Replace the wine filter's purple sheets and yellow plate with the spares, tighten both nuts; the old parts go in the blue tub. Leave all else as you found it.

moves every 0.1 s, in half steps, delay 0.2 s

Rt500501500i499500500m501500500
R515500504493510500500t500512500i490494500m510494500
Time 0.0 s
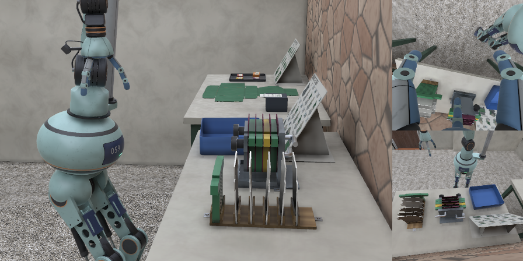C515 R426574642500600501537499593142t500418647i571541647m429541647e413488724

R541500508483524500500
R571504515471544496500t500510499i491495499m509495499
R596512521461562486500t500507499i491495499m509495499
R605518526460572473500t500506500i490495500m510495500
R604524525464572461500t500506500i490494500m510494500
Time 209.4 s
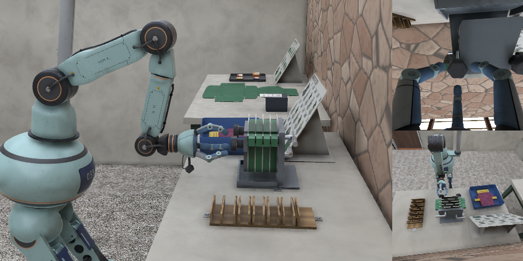C515 R521625656599500489509446583058t500463646i532518646m468518647e470539661

R523498497t500505500i495497500m505497500
Rt500511500i490494500m511494500
R503500500t500512500i490494500m511494500
Rt500503500i499499500m502499500
Rt500505498i492496497m509495496
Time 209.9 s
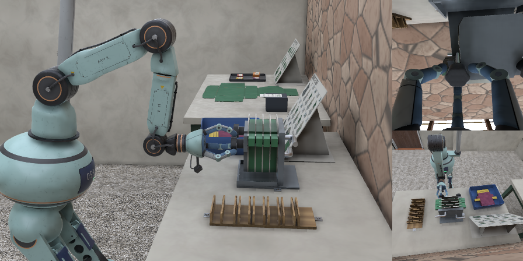C515 R527625655599500489509446583044t500471646i526515647m474515647e470538661

Rt500514494i482490491m520488490
Rt500520491i475486486m527484485
Rt500521490i474485485m529483483
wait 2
R500500500545500496500m528483484
R500500500588500490500
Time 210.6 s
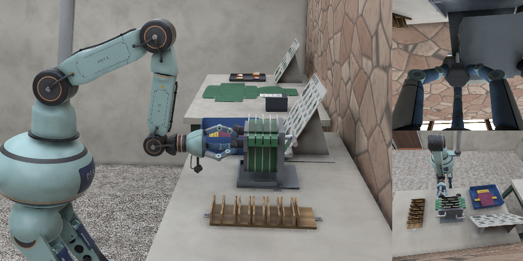C515 R528625655599500489509446583038t500473646i523513646m476514646e470538661

R500500500603500489500
R500500500604498488500
R500500500605498489500
R500500500604500490500
R500500500603500489500
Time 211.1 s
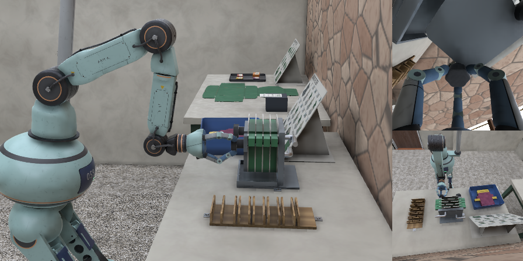C515 R528625655599500489501401516038t500474645i523513646m476515646e470539661

R500500500600498489500
R500500500577498491500i473486485m526482484
R498500501552500495500
R498500501539500495500
R498500501538500496500
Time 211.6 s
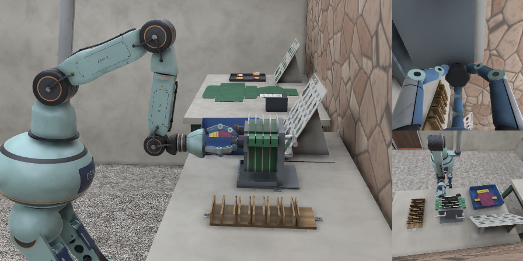C515 R528625655599500489493422437038t500473646i524513646m477515646e470538661

R497500500538500496500
R497500500538500496500
R498500501536500495500
R498500501536498495500i472488485m525481484
R497500500538498496500
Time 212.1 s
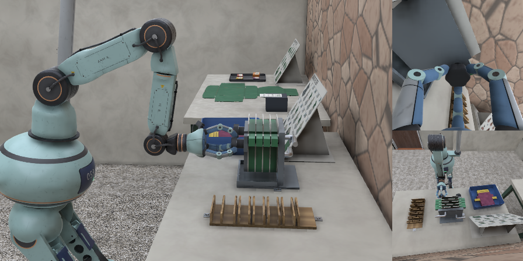C515 R528625655599500489490453412038t500473646i524512646m477515646e470538662

R497500500538500496500
R497500500538500496500
R497500500538500496500
R497500500538500496500i471489485m524480485
R497500500539500495500
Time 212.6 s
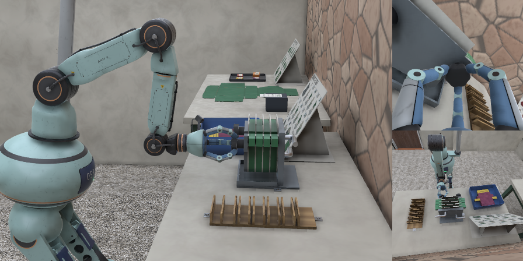C515 R528625655599500489489483402038t500473646i524512646m477515646e470538661

R497500500539500495500
R497500500536500495500
R497500500528500496500i469493485m521476485
R497498500519500498500i467496485m519474485
R497498500516500498500
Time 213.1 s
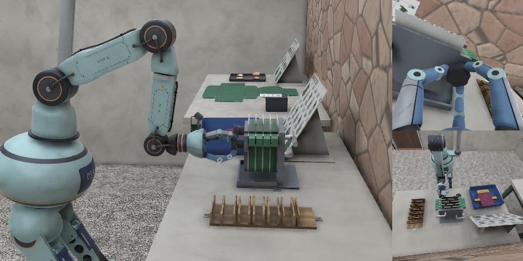C515 R528625655599500489489516402038t500473645i527508645m480518645e470538661

R500500500500500500500i467499485m518471485
Ri466500485m517470484
R500500500500500500500
Ri466501485m518469484
Rm517469484
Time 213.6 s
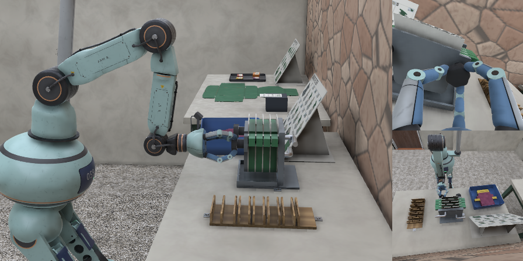C515 R528625655599500489489518402038t500473645i526508645m480518646e470538661

Rt501518492i470497486m519474485
Rt500508497i489497496m509491496
Rt500499500i501500500m499500500
Rt500497500i502502500m497501500
R500500500t500496500i503503500m495501500
Rt500490500i507508500m489502500
Rt500491501i506510501m489501501
Ri504508501m492500501
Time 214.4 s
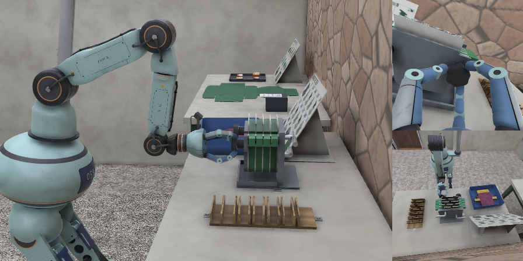C515 R528625655599500489490519402046t500469646i529510646m476520646e470538661

R497500500
R484500502i500502500
R467500503m499499500
R461500505
R465500504
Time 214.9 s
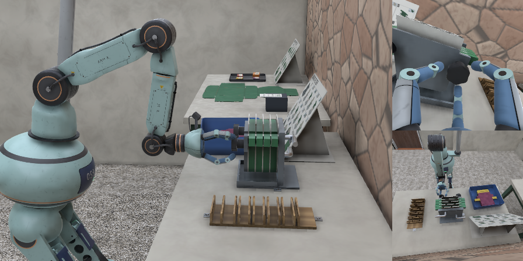C515 R525625655599500489489520402062t500461646i534519647m467520647e470538661

R478500502
R493500501
hold
hold
hold
B493500500
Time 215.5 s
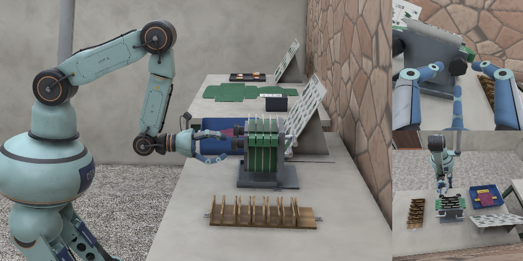C515 R519625656599500489489520402062t500461646i534519646m466519647e470539661

B478500500
B463500500
B454500500
B453500500
B460500500
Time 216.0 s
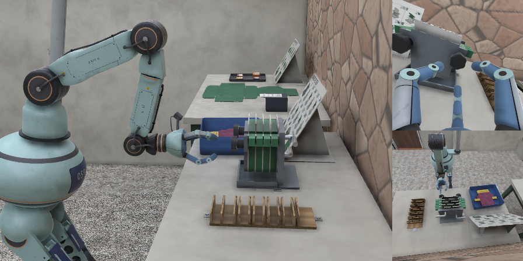C515 R508625657599500489489520402062t500461646i534519646m466519647e462539662

B475500500
R504502499
hold
hold
hold
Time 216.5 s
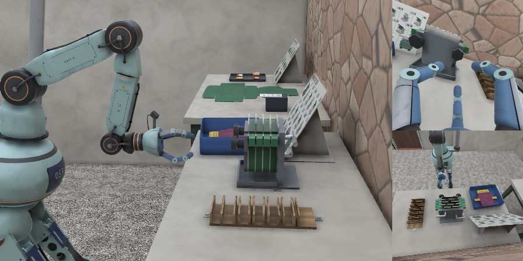C515 R493624659599500489490520402062t500461646i534519646m466519647e444539664

hold
hold
hold
hold
hold
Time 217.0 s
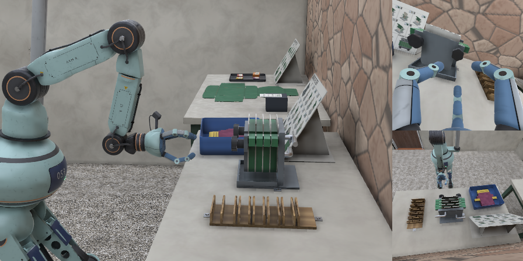C515 R494625659599500489489520402062t500461646i534519646m466519647e445539664

hold
hold
hold
hold
hold
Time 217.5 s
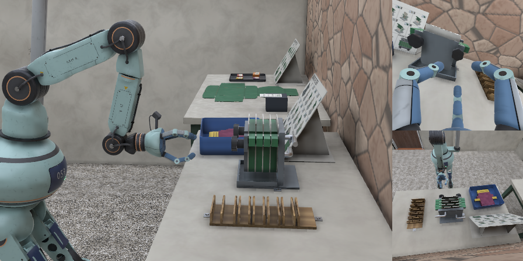C515 R494625659599500489489520402062t500461646i534519646m466519647e445539664

hold
hold
hold
hold
hold
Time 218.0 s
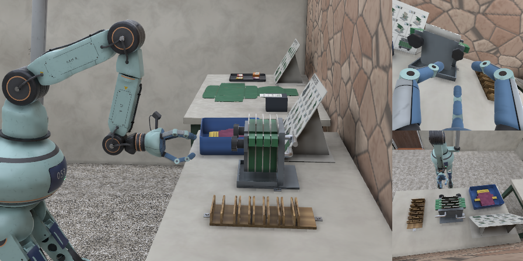C515 R494625659599500489489520402062t500461646i534519646m466519647e445539664

done
